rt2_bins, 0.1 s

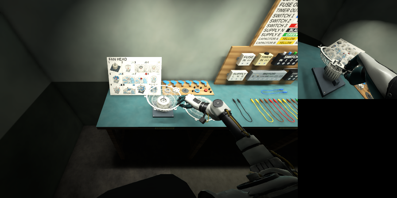R 519 -347 121, 52 40 -75, 68 34 65, 0, tips 11 40 123, 24 50 125, 4 53 125, -10 41 57, -20 38 53. Base. Head -15 46. Camera 70 -27 708, 67 -18 -72, -26 -97 0

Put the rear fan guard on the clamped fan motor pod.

0 128 128 127 128 128 128 254 128 128 128 128 128 128 128 128 128 128 128 128 128 128 128 128 128 128 128 128
